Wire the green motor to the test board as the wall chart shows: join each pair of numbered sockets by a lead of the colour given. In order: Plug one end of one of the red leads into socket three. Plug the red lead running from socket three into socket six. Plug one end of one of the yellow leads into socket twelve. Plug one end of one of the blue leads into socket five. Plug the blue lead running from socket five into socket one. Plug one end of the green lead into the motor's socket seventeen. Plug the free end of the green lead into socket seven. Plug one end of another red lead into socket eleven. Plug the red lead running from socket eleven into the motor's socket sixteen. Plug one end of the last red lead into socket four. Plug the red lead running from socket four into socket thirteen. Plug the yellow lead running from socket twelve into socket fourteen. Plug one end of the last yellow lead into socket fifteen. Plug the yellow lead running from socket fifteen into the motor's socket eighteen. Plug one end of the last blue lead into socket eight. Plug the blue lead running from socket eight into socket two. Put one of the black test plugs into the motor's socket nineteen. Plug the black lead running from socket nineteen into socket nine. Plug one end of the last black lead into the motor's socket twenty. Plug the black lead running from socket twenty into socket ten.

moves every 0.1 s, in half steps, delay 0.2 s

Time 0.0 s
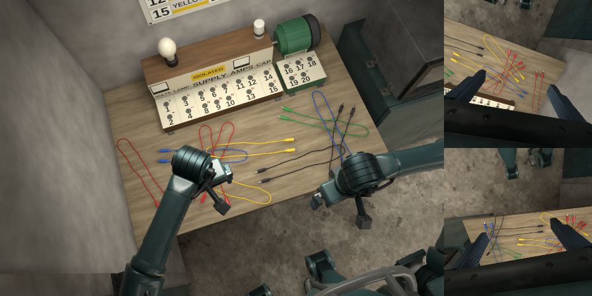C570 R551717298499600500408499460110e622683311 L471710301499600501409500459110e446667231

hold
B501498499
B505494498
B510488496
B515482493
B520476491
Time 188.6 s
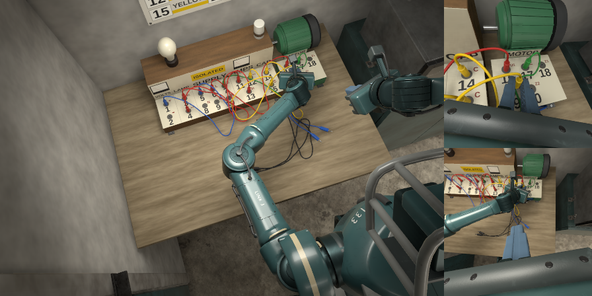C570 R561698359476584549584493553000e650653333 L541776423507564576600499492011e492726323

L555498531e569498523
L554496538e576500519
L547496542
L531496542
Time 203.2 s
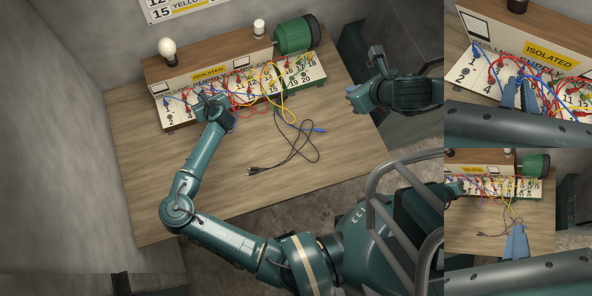C570 R561697359476584549584493553000e650653332 L459767394464565567588501547011e454716287

L501518502e502506503
L501508502
hold
hold
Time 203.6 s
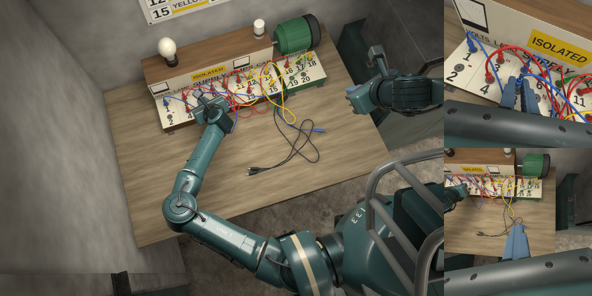C570 R561698359476584549584493553000e650653332 L458774395464565567588500547011e455720289

hold
L506504499
L509508499
L507514500
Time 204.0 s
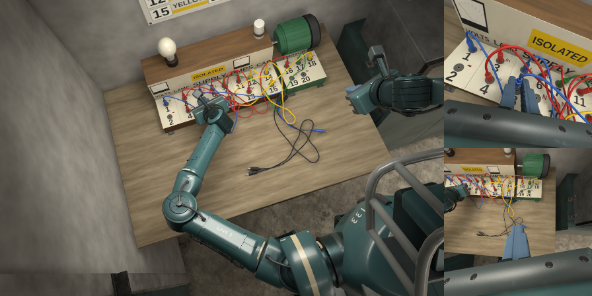C570 R561697359476584549584493553000e650653332 L458774395464565567588500547011e455720289

L503516501
L502520499
L500522500
L500522500499500498500
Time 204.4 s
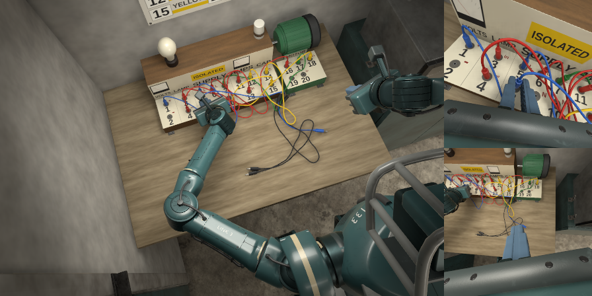C570 R562697359476584549584493553000e650653332 L459777395464564567588500547011e456721290

hold
hold
hold
L499518498497500499500
L498526497495500499500
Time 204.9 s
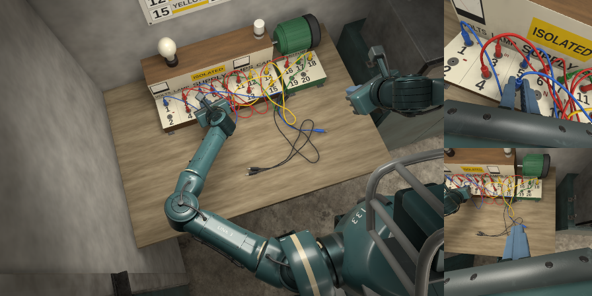C570 R562697359476584549584493553000e650653332 L460778395464564568588500547011e456722290

L497534495494498497500
L497540495
L496536493497500499500
L498534492498500501500
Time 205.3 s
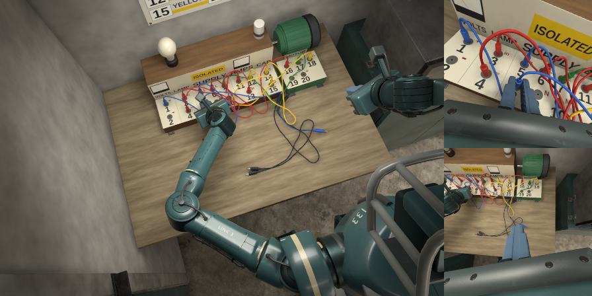C570 R562697358476584549584493553000e650653332 L459780395464564567588500548011e456723290

L497534495489498497500
L495534496479498491500
L497534495484500493500
L497530495496500498500
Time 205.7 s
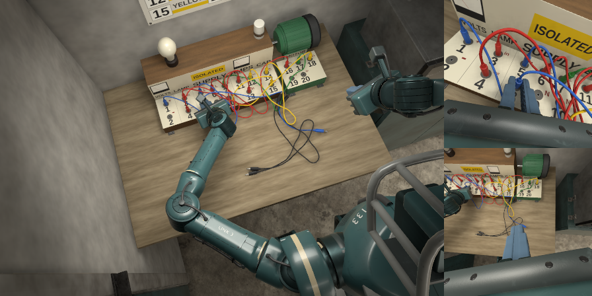C570 R562697358476584549584493553000e650653332 L459780395463565567588500548011e456724290

L498518497501500502500
L500506500501500502500
L500504500501500502500e499494498
hold
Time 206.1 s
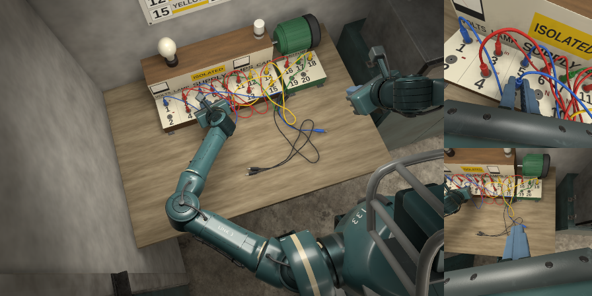C570 R562697358476584549584493553000e650653332 L460780395464565567588500548011e456723290

hold
hold
L500502500500500500510
L502502499500500500513
